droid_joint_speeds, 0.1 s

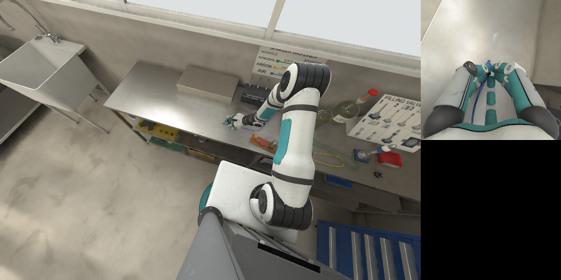R joints -11 57 110 -82 -42 125, 528 261 45, 12 70 -71, 90 -38 -22, 13, tips 0 -14 147, 14 -5 146, 8 12 147, -9 13 147, -15 -5 148. Torso joints 806. Base. Camera -1 208 908, 38 13 -92, 33 -94 0

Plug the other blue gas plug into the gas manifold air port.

[0.00, -0.15, 0.07, -0.09, 0.01, 0.12, 0.92, 0.000, 0.000, 0.000, 0.000, 0.000, 0.000, 0.000, 0.000, 0.000, 0.000, 0.000, 0.000, 0.000, 0.000, 0.000, 0.000, 0.000, 0.000, 0.00]
